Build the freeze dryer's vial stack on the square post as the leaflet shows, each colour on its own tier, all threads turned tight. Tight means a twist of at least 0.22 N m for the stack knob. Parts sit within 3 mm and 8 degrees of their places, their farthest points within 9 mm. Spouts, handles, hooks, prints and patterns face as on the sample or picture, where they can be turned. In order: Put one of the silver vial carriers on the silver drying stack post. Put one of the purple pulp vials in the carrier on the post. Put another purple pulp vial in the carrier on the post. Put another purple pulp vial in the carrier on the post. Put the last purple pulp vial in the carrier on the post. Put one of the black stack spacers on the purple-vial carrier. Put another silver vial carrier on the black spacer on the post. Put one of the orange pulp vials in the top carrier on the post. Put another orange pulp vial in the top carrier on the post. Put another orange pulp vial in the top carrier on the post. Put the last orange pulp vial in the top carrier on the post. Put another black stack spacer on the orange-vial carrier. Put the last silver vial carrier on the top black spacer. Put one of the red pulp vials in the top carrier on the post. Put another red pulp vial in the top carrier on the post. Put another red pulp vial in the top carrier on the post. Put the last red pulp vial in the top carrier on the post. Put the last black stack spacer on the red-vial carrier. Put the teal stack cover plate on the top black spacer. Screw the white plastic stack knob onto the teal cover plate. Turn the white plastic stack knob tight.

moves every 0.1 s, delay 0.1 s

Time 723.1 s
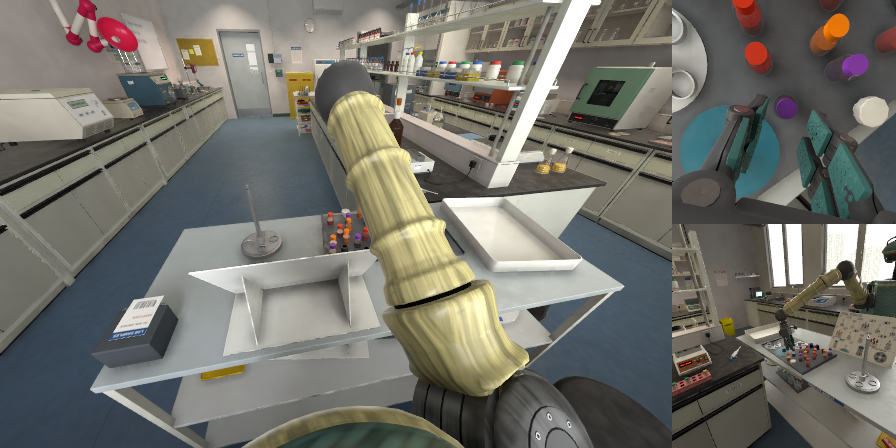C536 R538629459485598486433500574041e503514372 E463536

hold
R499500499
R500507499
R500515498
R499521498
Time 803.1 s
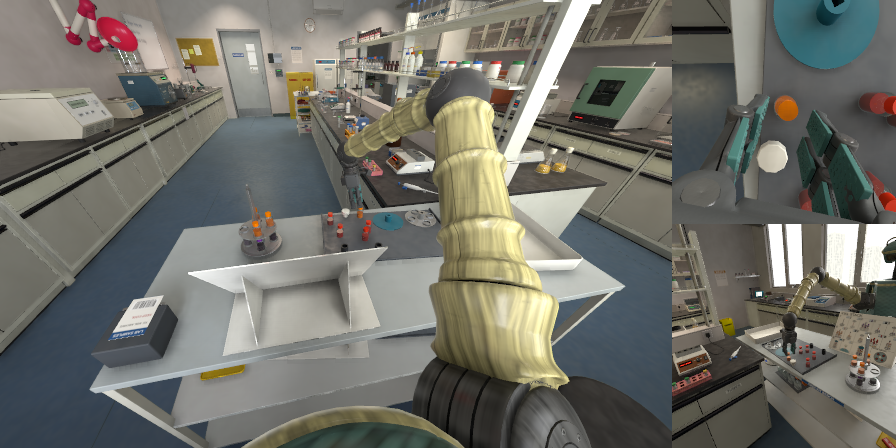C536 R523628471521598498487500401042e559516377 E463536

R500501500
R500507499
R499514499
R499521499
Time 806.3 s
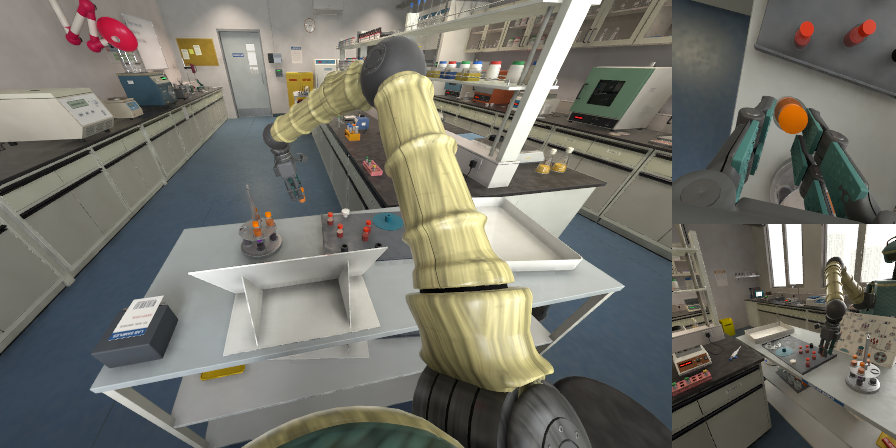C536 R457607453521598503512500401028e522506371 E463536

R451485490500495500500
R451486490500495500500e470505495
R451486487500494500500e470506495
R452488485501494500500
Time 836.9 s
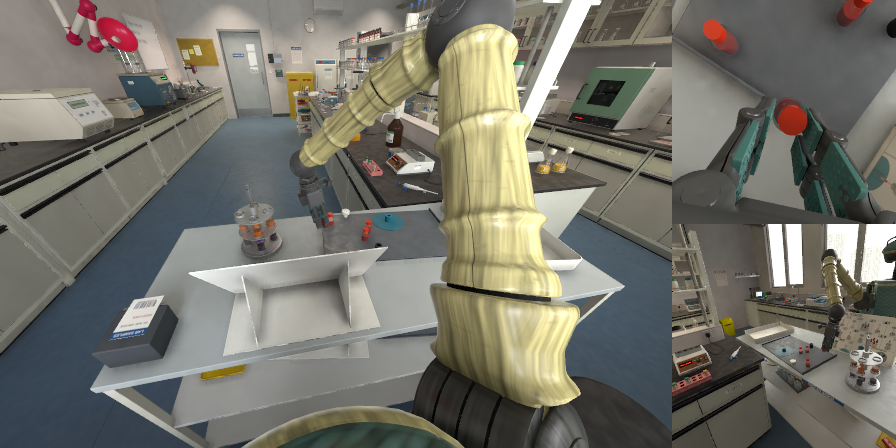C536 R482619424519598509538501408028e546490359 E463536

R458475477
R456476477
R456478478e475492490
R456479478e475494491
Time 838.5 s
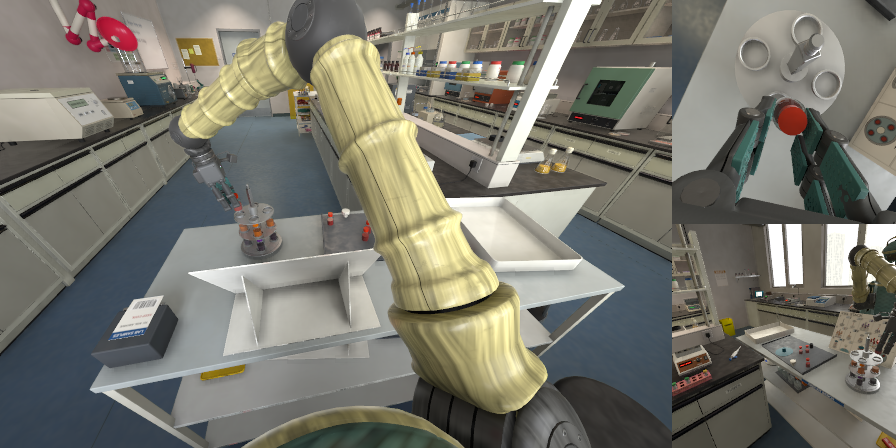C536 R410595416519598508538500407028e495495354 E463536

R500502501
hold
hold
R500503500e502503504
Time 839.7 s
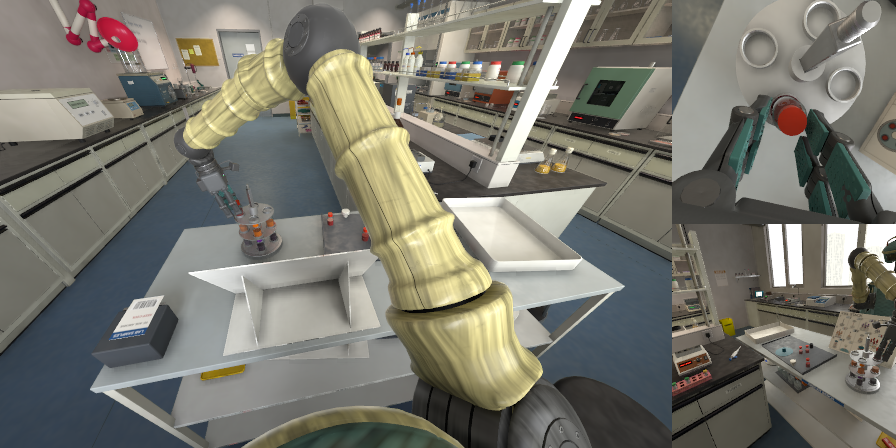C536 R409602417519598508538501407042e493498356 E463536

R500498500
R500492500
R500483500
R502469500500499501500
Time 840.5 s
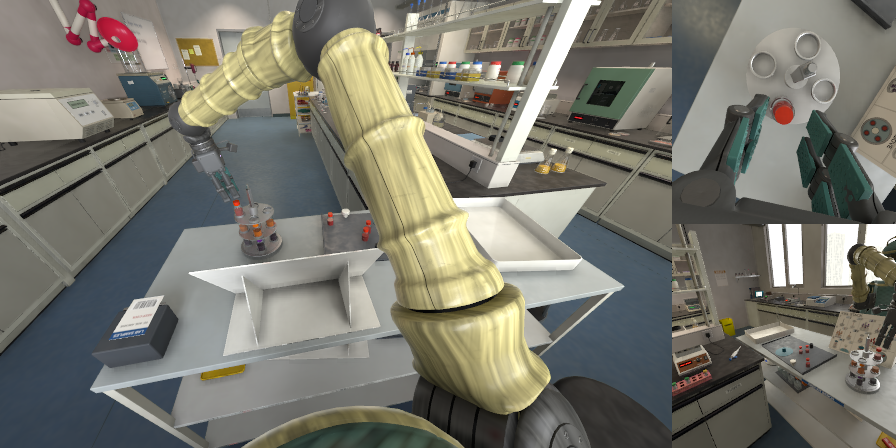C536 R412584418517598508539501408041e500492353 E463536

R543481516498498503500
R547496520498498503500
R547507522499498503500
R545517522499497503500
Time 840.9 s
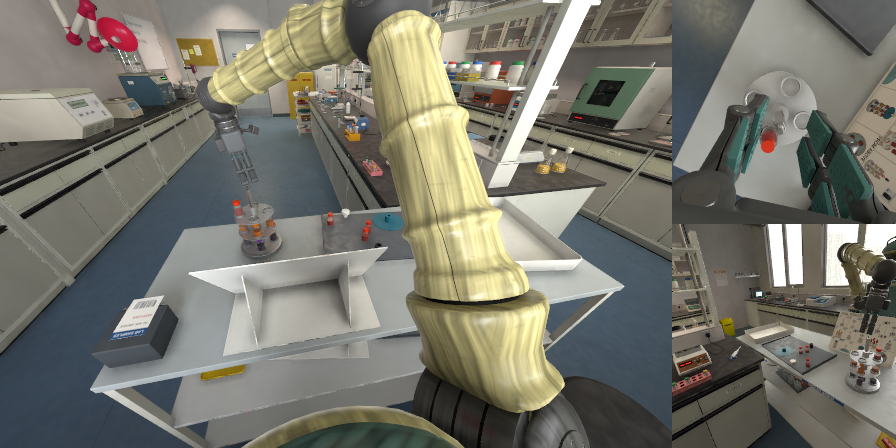C536 R429575425512599506542501409041e518488355 E463536

R543522522498497503500e540511516
R541526521498498503500e537515517
R540529522498498503500e534517516
R539530521498498503500e532517515
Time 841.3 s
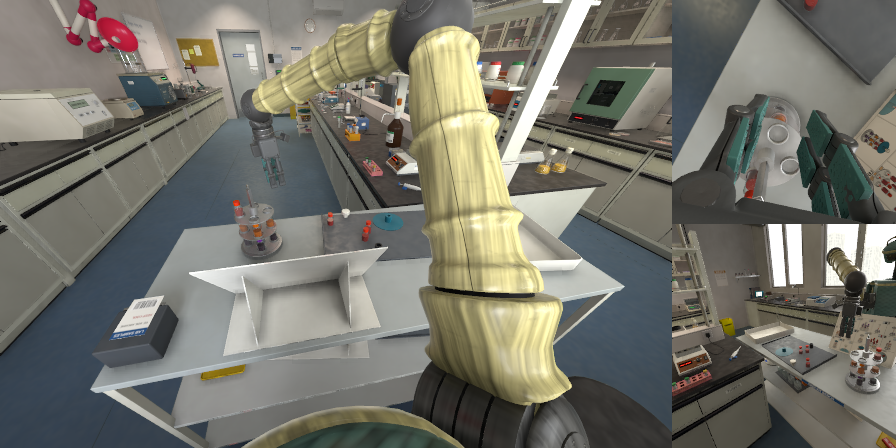C536 R449585434506600504546501411041e536492362 E463536

R538530520499498503500e532518514
R538531519499498503500
R538532519498498503500
R538532520498497503500
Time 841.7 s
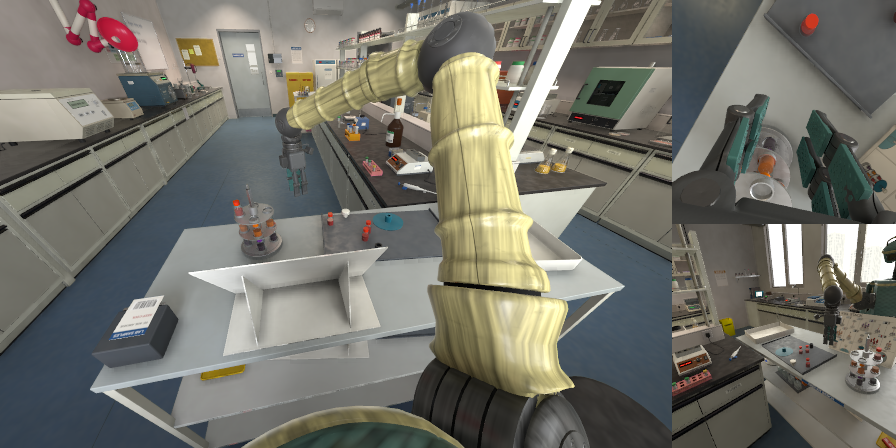C536 R466598443501600501548501413041e550500368 E463536

R538533519498497503500
R537533518499498503500
R536533517499498503500e527526511
R535533516499498502500e525526510
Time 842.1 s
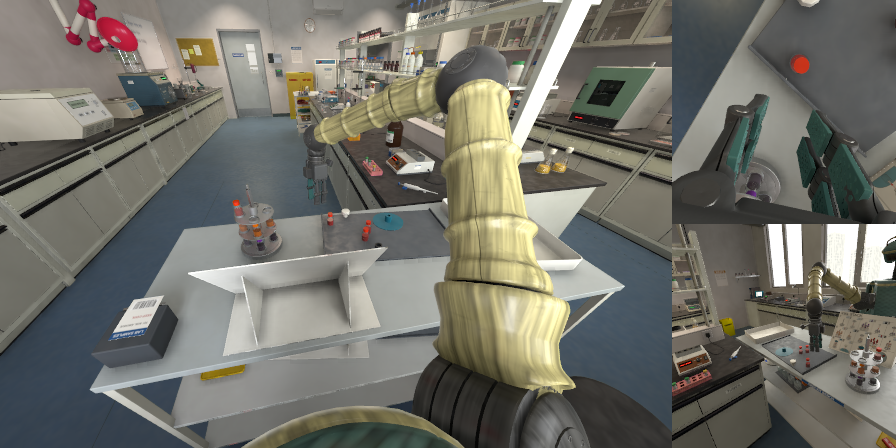C536 R482613452497600498552500414041e562510373 E463536

R531532515499499501500e519523508
R521525510
R511515505500500500500
R504506501
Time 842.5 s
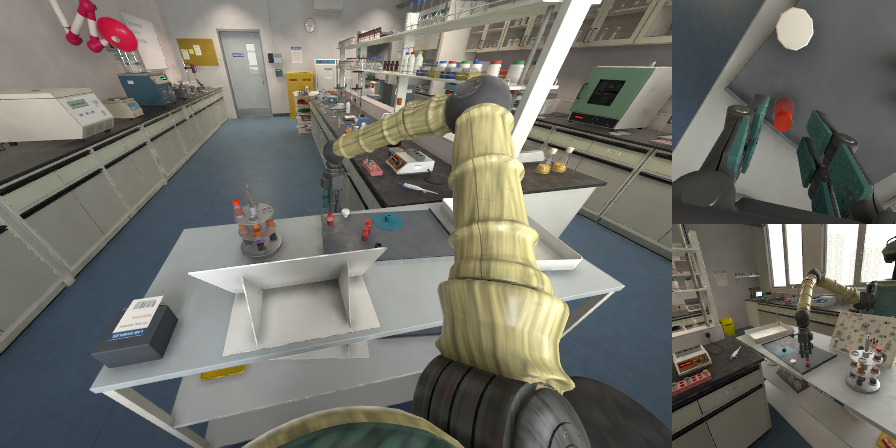C536 R495626458494600496553500416041e570520376 E463536

hold
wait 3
R499499499
hold
hold
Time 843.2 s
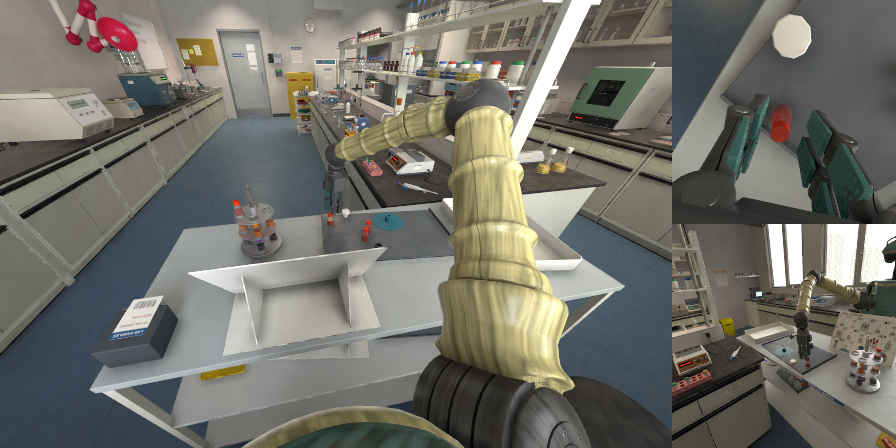C536 R497628459494600496553500415041e571521377 E463536

hold
R499507499
R499515499
R499522500
R500524500
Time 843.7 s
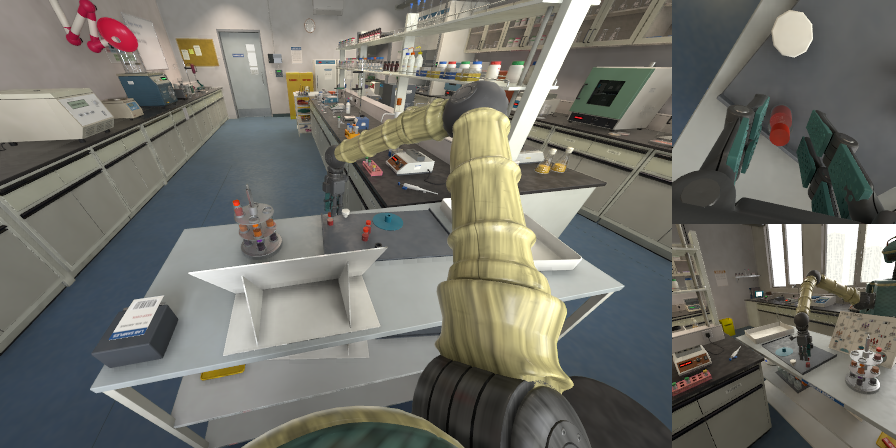C536 R497632459495600496553500415041e570522378 E463536

R500518499
R500509499
hold
hold
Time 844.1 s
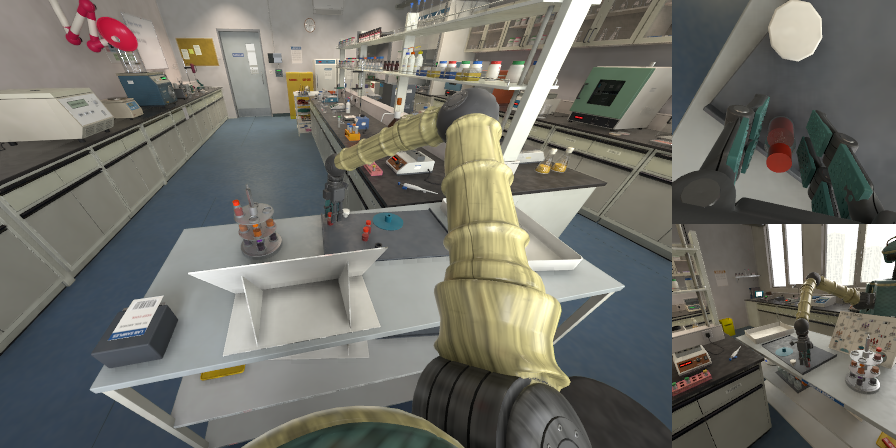C536 R497639458494600496553500415041e568525380 E463536

R499499500500500500471
hold
hold
hold
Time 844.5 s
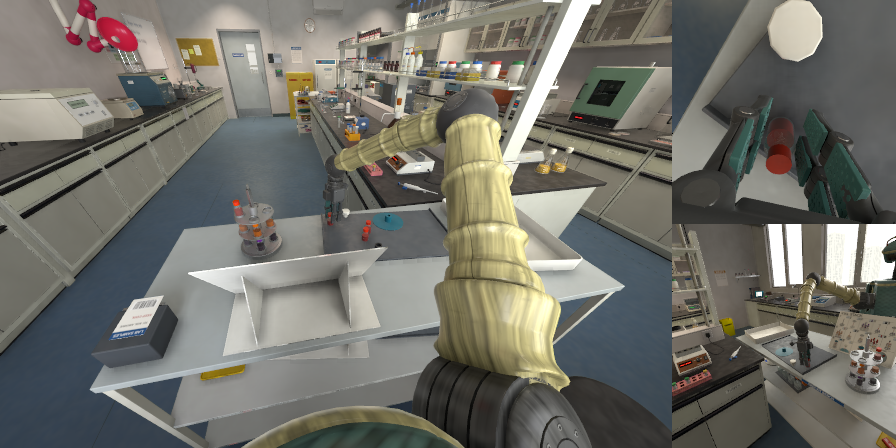C536 R496640459494600496553500415029e568525380 E463536

R500498499
R500492499
R498483498
R490470494
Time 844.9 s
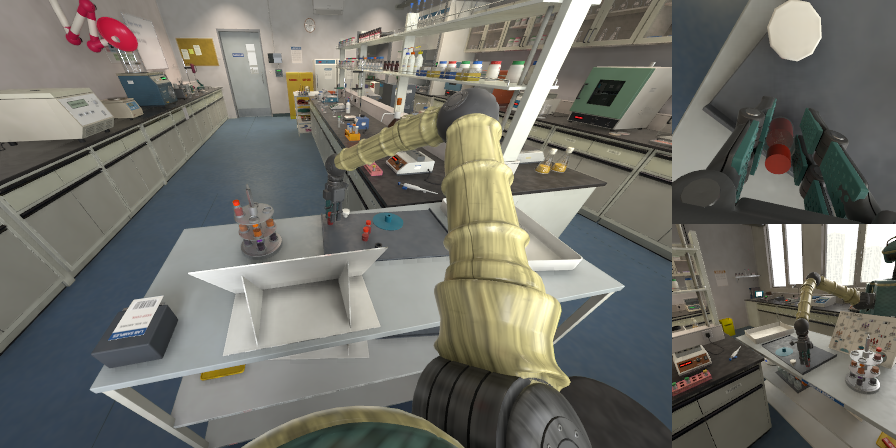C536 R497638458494600496553500415028e568524379 E463536

R481460490e499482491
R473457485
R467460482500500500500
R463464479
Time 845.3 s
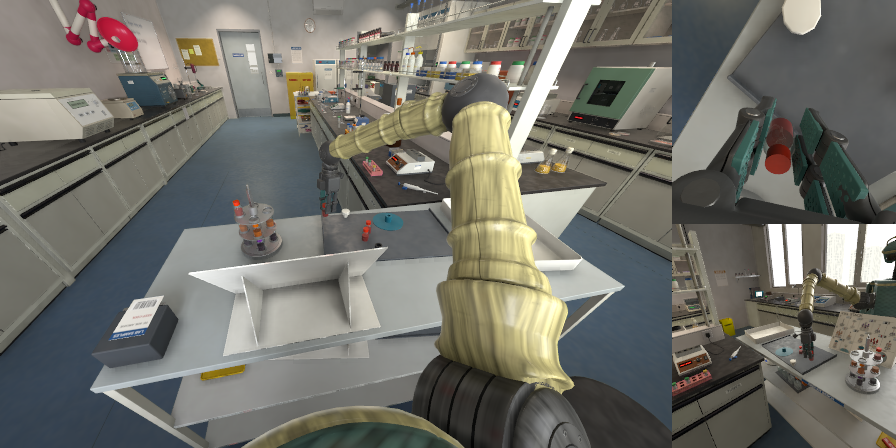C536 R490624455494600497553500415028e567517376 E463536

R461467478
R460469478
R459470478
R458472477e478486493
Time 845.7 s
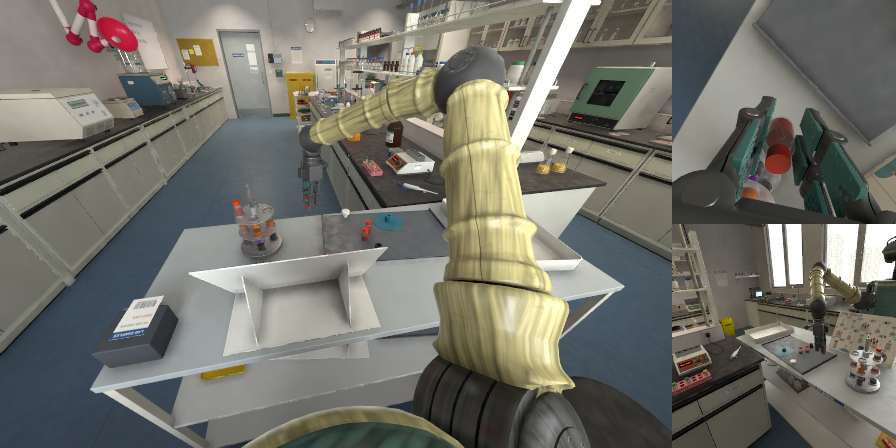C536 R473609446494600497553500415028e559508372 E463536

R457473477
R457475477
R457478476
R459487477
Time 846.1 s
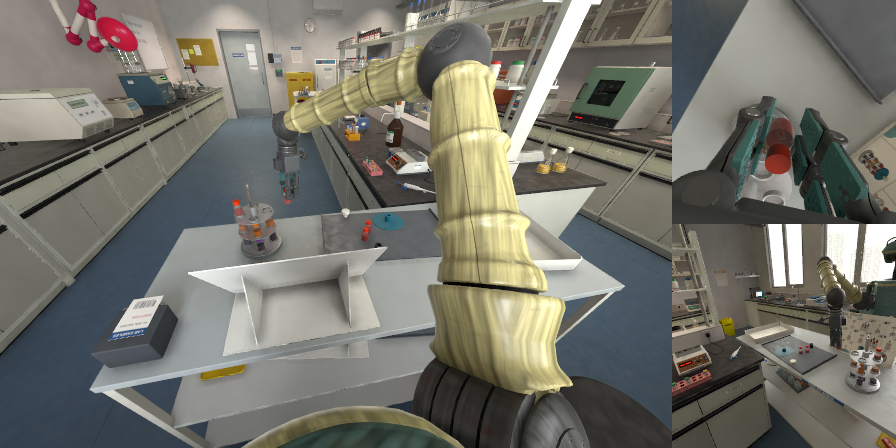C536 R454597436494600497553500415028e547501369 E463536

R466497481
R478506489
R490511495
R497508498
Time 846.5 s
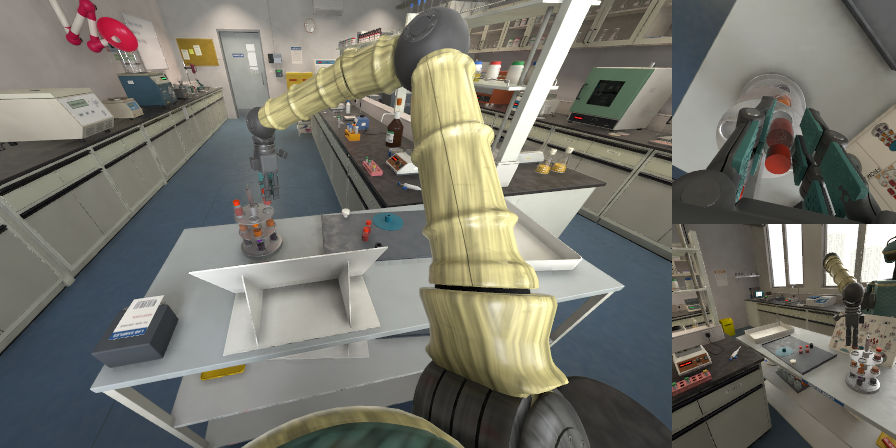C536 R440595429495600497553500415028e537498367 E463536

hold
R500499499
hold
hold
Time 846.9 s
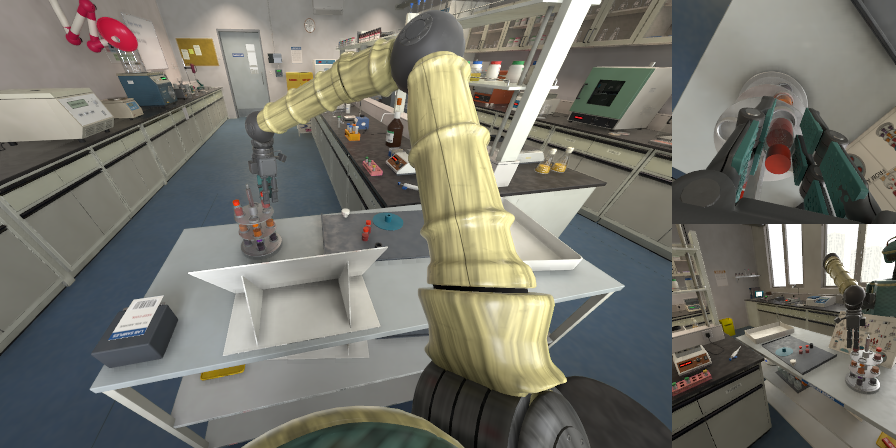C536 R439597428494600497553500415028e536498367 E463536

hold
R501500500
R501500500
R500500500
hold
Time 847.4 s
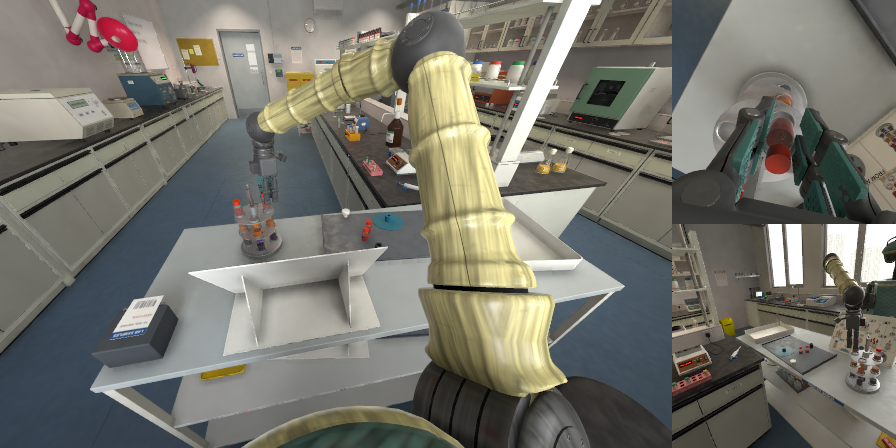C536 R439597428494600497553500415028e537498367 E463536

hold
hold
R500503499
R499506499e501505504
R499508500
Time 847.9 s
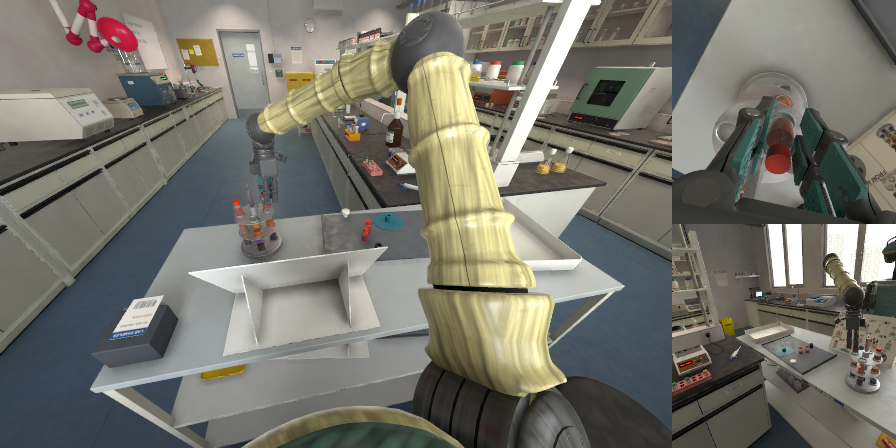C536 R439598428494600497553500415028e536499367 E463536

R500509500
R500507499
R500504499500500500513
hold
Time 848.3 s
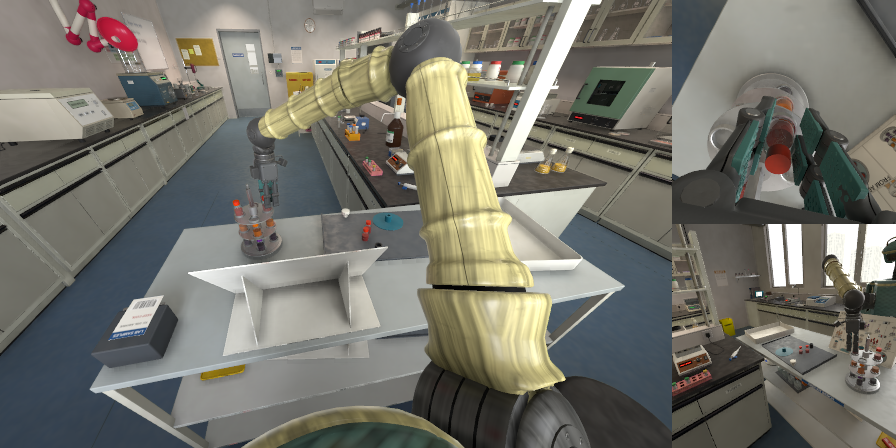C536 R439601428494600497553500415028e536500369 E463536

hold
hold
hold
R500493499
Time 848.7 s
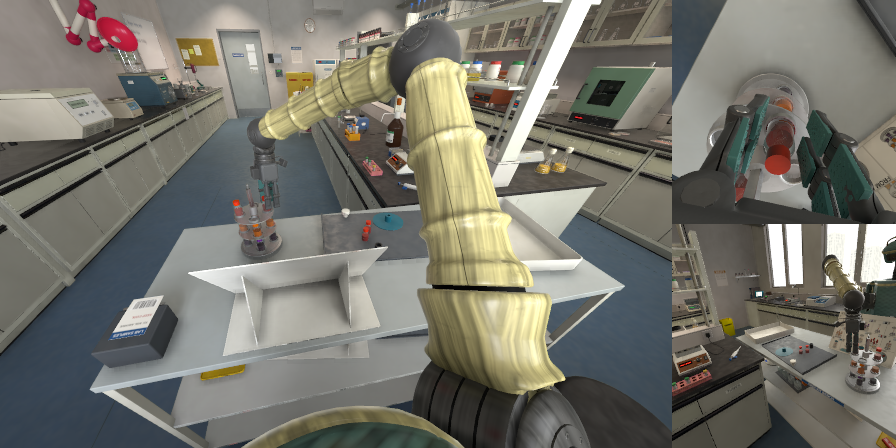C536 R439602428494600497553500415041e536501369 E463536

R500485499
R503471500
R508461501
R517460502
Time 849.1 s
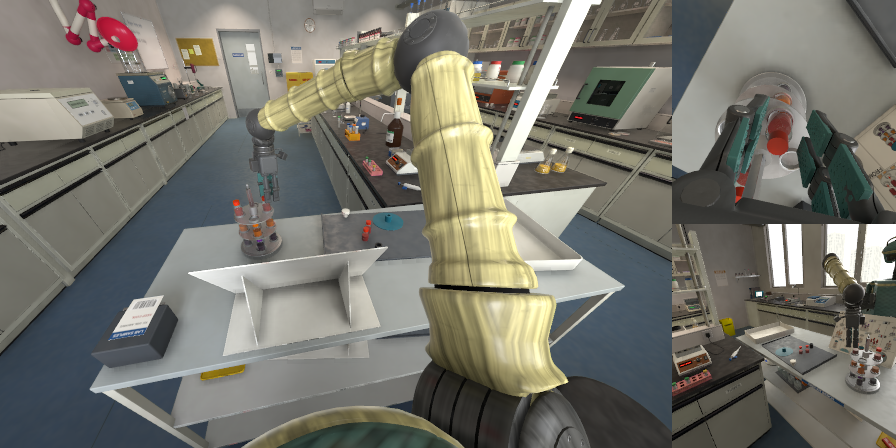C536 R440593428494600497553500415041e538498367 E463536

R527467504
R537482506
R545495507e539501498
R548508507
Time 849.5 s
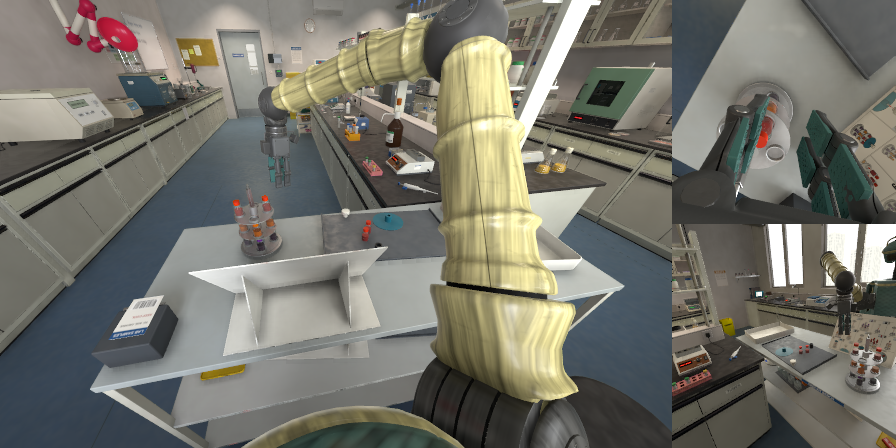C536 R454582430494600497553501415041e548494363 E463536

R548516508
R545521507
R545524507
R544524507
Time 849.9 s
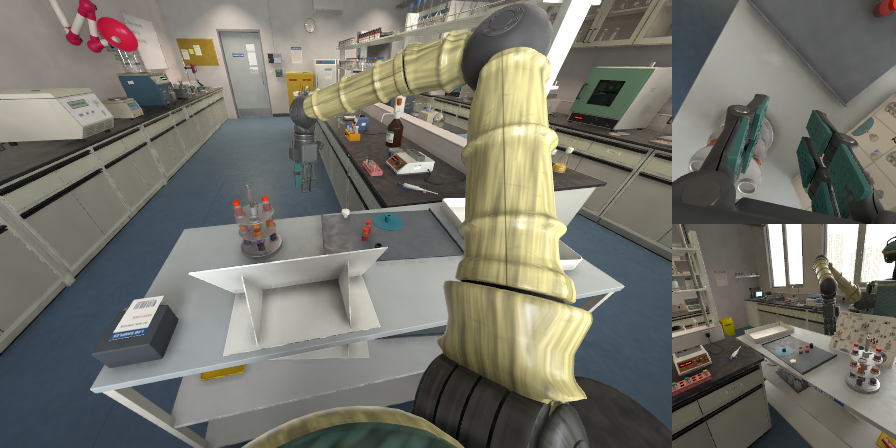C536 R474589433494600497553500415041e565497363 E463536

R544525506e534516501
R544525506
R544526506
R543525507
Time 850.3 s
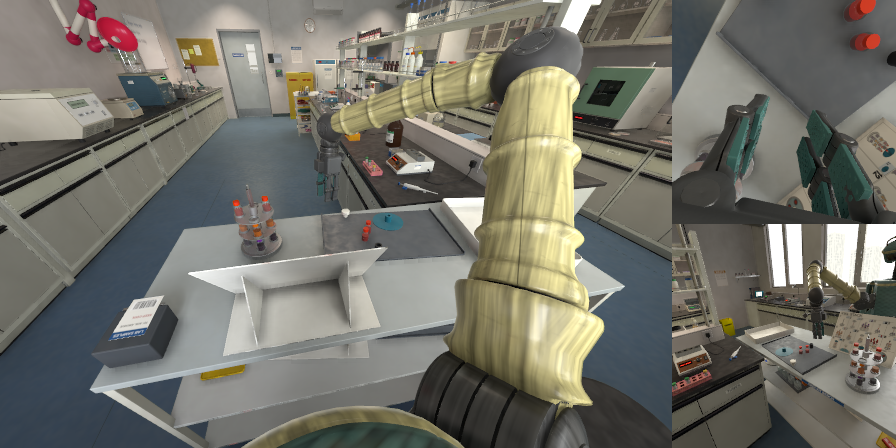C536 R494601436494600496553500415041e580503362 E463536

R542525506
R543526506e530519498
R544526507e531521497
R543526507
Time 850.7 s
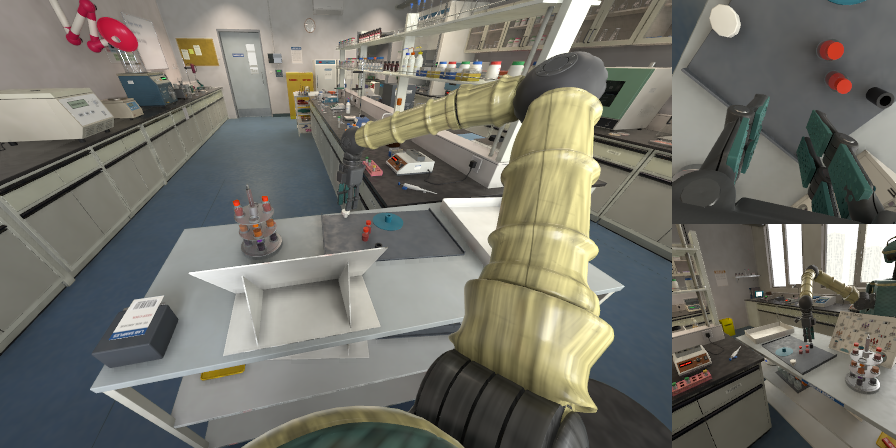C536 R513612439494600496553500415041e594511361 E463536

R542526506
R539525505
R536524505e522519497
R525519504
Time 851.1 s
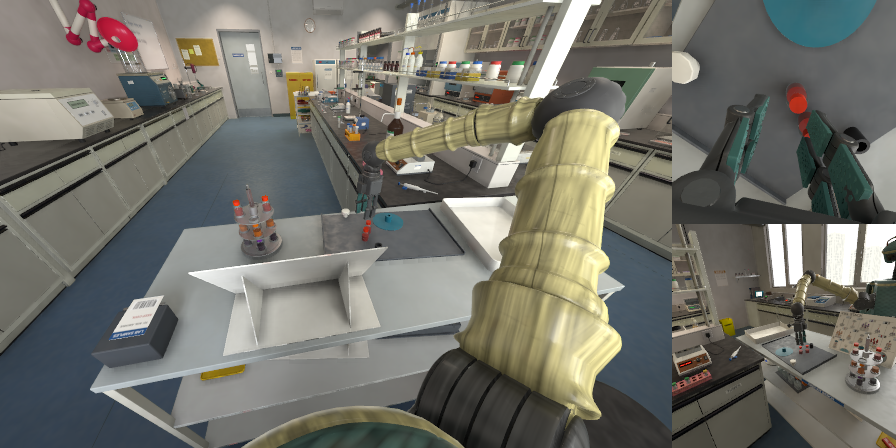C536 R531624442494600496554500416041e606519360 E463536

R514513502
R505505501
R500500499
hold
